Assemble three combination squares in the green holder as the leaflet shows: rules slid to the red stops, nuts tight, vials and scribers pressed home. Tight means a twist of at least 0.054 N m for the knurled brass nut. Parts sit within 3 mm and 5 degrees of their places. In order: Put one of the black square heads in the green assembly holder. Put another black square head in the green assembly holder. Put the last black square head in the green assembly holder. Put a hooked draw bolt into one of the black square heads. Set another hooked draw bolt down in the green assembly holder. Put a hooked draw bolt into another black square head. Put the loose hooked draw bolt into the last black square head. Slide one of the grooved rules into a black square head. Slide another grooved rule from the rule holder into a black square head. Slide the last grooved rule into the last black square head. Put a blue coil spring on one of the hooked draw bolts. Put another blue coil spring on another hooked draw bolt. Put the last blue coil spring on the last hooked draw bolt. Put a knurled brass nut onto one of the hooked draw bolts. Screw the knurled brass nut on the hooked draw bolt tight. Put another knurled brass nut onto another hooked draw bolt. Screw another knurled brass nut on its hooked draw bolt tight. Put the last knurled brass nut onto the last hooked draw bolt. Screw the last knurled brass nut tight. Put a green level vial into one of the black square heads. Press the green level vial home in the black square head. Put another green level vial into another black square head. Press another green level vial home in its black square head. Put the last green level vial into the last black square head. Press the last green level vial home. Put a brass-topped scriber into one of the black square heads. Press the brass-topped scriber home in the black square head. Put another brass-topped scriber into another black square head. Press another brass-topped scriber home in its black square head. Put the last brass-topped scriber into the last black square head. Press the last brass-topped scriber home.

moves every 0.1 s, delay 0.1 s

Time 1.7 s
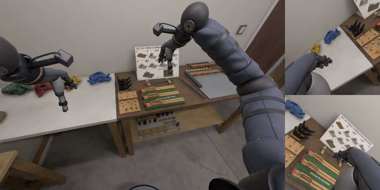C542 R529560368500600500477500597096t515488623i521606624m504606625r487607622l472604602e597557319 L434567320500600500524500403096t515512623i521394624m504394625r487393622l472396602e372543259

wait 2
Ri501500500r500489501l500498501
Ri502500500m501500500r500458494l502476507
Rm502500500r502436467l506446496
Rm502500500r503448447l507438468
Ri501500500r502475456l504461454
Rl502488462
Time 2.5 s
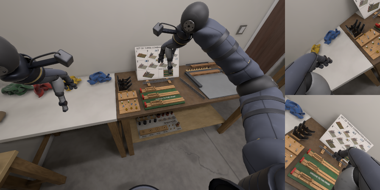C542 R529560368500600500477500597096t515488623i523606624m506606625r489543592l477551599e597557319 L434567320500600500524500403096t515512623i521394624m504394625r487393622l472396602e372543259

hold
Rr500501495l501501494
Rr500500498l500500498
R498501499499500501500r500500498
R495502497498500503500r500500498
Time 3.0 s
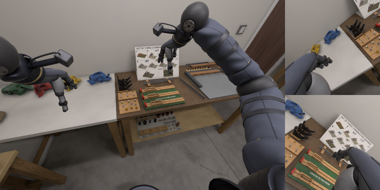C542 R529560368500600500476500597096t515488623i524605624m506606625r490540568l479539560e597557319 L434567320500600500524500403096t515512623i521394624m504394625r487393622l472396602e372543259

R491502496497500506500r500500498e502498499
R488503494496499508500r500501499e504496498
R486504491494500510500r500501499e504497498
R483505489491500512500e504498498
R480503487489501514500e505497498
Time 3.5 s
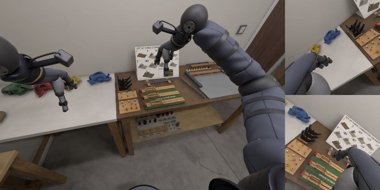C542 R523562365488599493476504597096t515488623i524605624m506606625r490540566l478539560e598556319 L434567320500600500524500403096t515512623i521394624m504394625r487393622l472396602e372543259

R478503484487502516500e505497497 Le501499500
R476502481485503518500e507498495
R475499480482504520500e507497496 Le500499499
R475495478478505521500e507496495
R476492478475507522500e507496495 Le500503501
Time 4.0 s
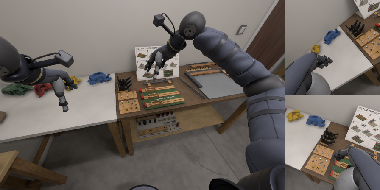C542 R509563355458586470476522595096t515488623i524605624m506606625r490540566l478539560e601555317 L434567320500600500523500403096t515512623i521394624m504394625r487393622l472396602e372542258

R476487479472510523500e508496494
R478483481468512523500e509497493
R481478485464513524500e509497493
R484474490460515524500e510497492
R488471498457517524500e508496493
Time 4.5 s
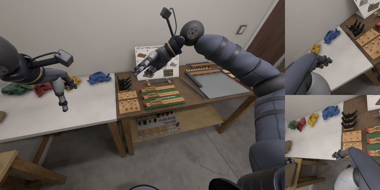C542 R495553343422534447475560576096t515488623i524605624m506606625r490540566l478539560e605553314 L434567320500600500524500403096t515512623i521394624m504394625r487393622l472396602e372543259

R493471507454518523500e509496492
R497471515450519523500e509497492
R500474523446520523500e509498492
R502479530443520523500e505498495
R503486534439520523500e503499497
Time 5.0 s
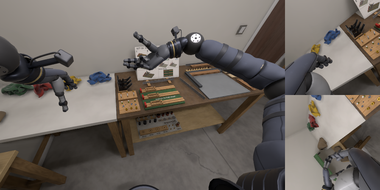C542 R491534350410459484457589515096t515488623i524605624m506606625r490540566l478539560e610551309 L434567320500600500523500403096t515512623i521394624m504394625r487393622l472396602e372543259

R502495535437519523500e501499499
R504506534436519522500
R506517533436518521500
R509526529438518521500
R509532523441519521500
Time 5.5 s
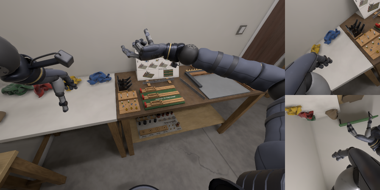C542 R494534372441461571419538454096t515488623i524605624m506606625r490540566l478539560e610549309 L434567320500600500524500403096t515512623i521394624m504394625r487393622l472396602e372543259

R508534514444519520500
R507535506448519518500e497494502
R508535499451520517500e498492501
R509535494454521516500e498493501
R509536490458521514500e497495502
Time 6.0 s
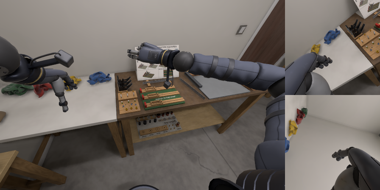C542 R500556380474536590407467487096t515488623i524605624m506606625r490540566l478539560e609547310 L434567320500600500524500403096t515512623i521394624m504394625r487393622l472396602e372543259

R510536486461521512500e496494502
R511534483464522511500e497492501
R511531481468522508500e497495502
R511527480472521506500e497496502
R511525480475520505500e498494501
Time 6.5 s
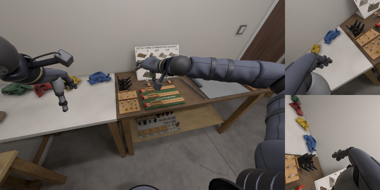C542 R506577370490585552424460552096t515488623i524605624m506606625r490540566l478539560e608544310 L434567320500600500524500403096t515512623i521394624m504394625r487393622l472396602e372543259

R512522481478518503500
R511518482481516502500
R510515483484515501500
R508512485488513500500e498495501
R506509488491510499500
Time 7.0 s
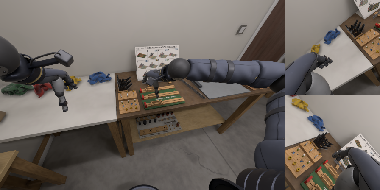C542 R513589359495598517450483585096t515488623i524605624m506606625r490540566l478539560e607543311 L434567320500600500523500403096t515512623i521394624m504394625r487393622l472396602e372543259

R505506492493507499500
R504504495495504500500
R502502498498502500500
hold
hold
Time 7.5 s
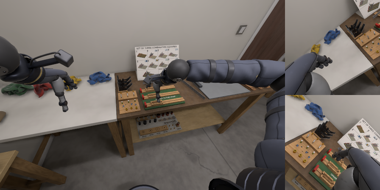C542 R515592354497600506461493592096t515488623i524605624m506606625r490540566l478539560e606542311 L434567320500600500524500403096t515512623i521394624m504394625r487393622l472396602e372543259

hold
R500499500t500508501i500489501m500492500 L485500488
R500499499t500512501i500485501m500488500 L471500476
R499498498t500512501i500487500m500488500 L462500468
Rt500512500i500489500m500488500 L458499466
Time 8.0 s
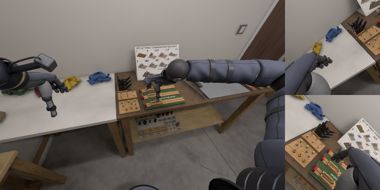C542 R515592354497600506460493592083t515497624i524593626m506597625r490540566l478539560e606542311 L426567314500600500523500403096t515512623i521394624m504394625r487393622l472396602e368544250

Rt500513500i500488500m500488500 L458499466
Rt500513500i500487500m500488500 L459500467
Rt500512500i500488500m500488500 L460500467
Rt500511500i500488500m500488500 L459500467
Rt500510500i500490500m500488500 L461500469
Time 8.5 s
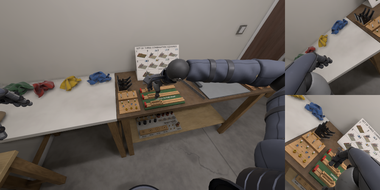C542 R515592354497600506460493592047t515515624i524575625m506579625r490540566l478539560e606541311 L403567296500600500523500403096t515512623i521394624m504394625r487393622l472396602e363551217

Rt500509500i500495500m500490500 L467500474
Rt500504500i500497500m500495500 L481500485
Rt500503500m500497500 L494500496
Rt500501500 L500500501
Rt501507499i500496499m500495499r500500499l501500499
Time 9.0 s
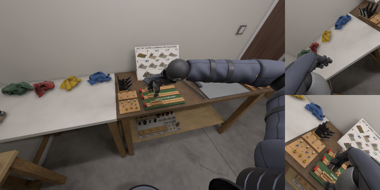C542 R515592354497600506460493592028t515524624i524567625m506568625r490540566l478539560e606541311 L392567287500600500523500403096t515512623i521394624m504394625r487393622l472396602e366555198

Rt500502500i500499500m500499500r501500500l501500500
Ri500501500r500500501 B503500506
Rr500500501 B509500516
Ri500501500 B516500529
R498502503 L498501502 B523501540
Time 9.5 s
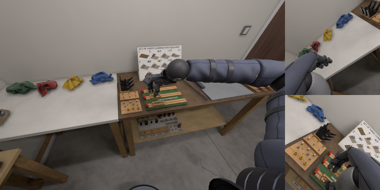C542 R515591354497600507460493592025t515527624i524567625m506566625r490540566l479539560e607542310 L392567287500600500524500403096t515512623i521394624m504394625r487393622l472396602e365555200

B528501550
R497500501 B533502557
B537502564
L499500499 B540503570
B543503574
